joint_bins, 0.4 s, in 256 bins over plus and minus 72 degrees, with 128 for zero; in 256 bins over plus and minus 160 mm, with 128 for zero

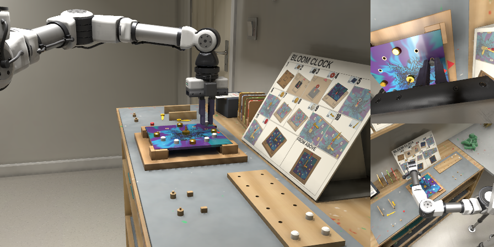R joints -36 100 96 91 80 84 65, 786 -92 902, 0 0 -100, 87 -49 1, 11. Torso joints 616. Base. Camera 42 -823 1182, 65 71 -27, 74 -67 0

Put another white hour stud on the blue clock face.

128 127 129 128 129 127 128 0 128 128 128 128
